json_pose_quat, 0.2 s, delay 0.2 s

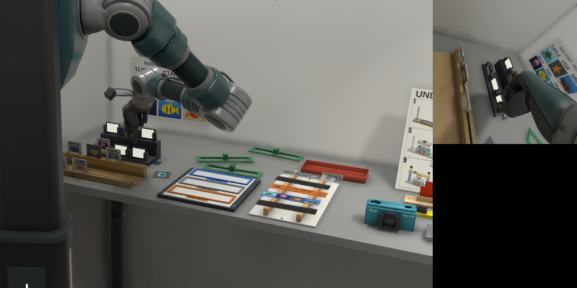R 556 -121 92, 8 -2 -100, 91 42 6, 7, tips 15 31 124, 16 63 126, 7 44 74, -10 40 66, -21 39 60. Base. Camera -1188 -323 651, 95 -2 -31, -1 -100 4
{"arm": {"position": [0.556, -0.121, 0.092], "rotation": [0.037, 0.538, 0.842, 0.013], "gripper": 0.007, "thumb": [0.015, 0.031, 0.124], "index": [0.016, 0.063, 0.126], "middle": [0.007, 0.044, 0.074], "ring": [-0.010, 0.040, 0.066], "little": [-0.021, 0.039, 0.060]}, "base": [0.000, 0.000, 0.000]}

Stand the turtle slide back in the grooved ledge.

{"arm": {"position": [0.539, -0.144, 0.088], "rotation": [0.036, 0.414, 0.910, 0.008], "thumb": [0.015, 0.030, 0.125], "index": [0.015, 0.063, 0.125], "middle": [0.007, 0.043, 0.073], "ring": [-0.010, 0.040, 0.065]}}
